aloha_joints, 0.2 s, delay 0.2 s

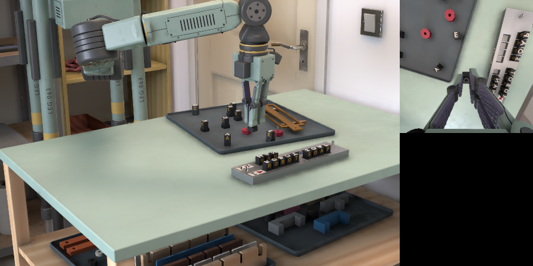R joints 23 107 -80 89 -72 100 -40, 705 219 96, -2 0 -100, 94 34 -2, 12. Torso joints 528. Base. Camera 2009 -461 534, -88 37 -31, 39 92 -2
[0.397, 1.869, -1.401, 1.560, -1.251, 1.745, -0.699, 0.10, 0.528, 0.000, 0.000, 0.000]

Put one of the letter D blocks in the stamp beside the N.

[0.226, 1.851, -1.494, 1.210, -1.330, 1.736, -0.774, 0.07, 0.528, 0.000, 0.000, 0.000]
